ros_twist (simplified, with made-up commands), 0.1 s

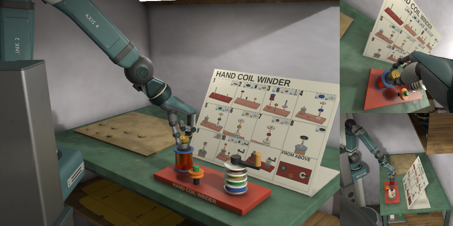R 234 -355 117, 2 1 -100, 38 -92 0, 4, tips 3 35 125, 28 64 126, 6 44 69. Base. Camera -767 -462 495, 95 13 -29, 13 -99 -4

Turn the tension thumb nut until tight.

twist: {linear: {x: 0.000, y: 0.000, z: 0.000}, angular: {x: 0.00, y: 0.00, z: 0.00}}
gripper: {position: 0.000}
thumb: {thumb_x: 0.011, thumb_y: 0.004, thumb_z: -0.009}
index: {index_x: -0.015, index_y: -0.003, index_z: 0.002}
middle: {middle_x: 0.000, middle_y: 0.000, middle_z: 0.000}
cmd_vel: {linear: {x: 0.000, y: 0.000}, angular: {z: 0.00}}
